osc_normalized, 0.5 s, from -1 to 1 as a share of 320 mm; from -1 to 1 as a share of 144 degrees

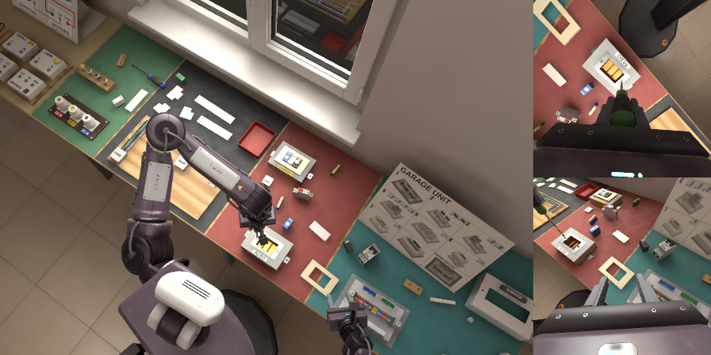R 418 -177 167, 41 58 -70, 82 -58 0, 50. L 373 162 194, -2 1 -100, -82 57 2, 29. Base. Camera 146 -132 1508, 26 28 -92, 75 -66 1

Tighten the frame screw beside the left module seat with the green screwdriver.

[-0.001, 0.000, 0.001, 0.000, 0.000, 0.000, 0.09, -0.001, 0.001, 0.002, 0.007, 0.001, 0.408, 1.00, 0.000, 0.000, 0.000]
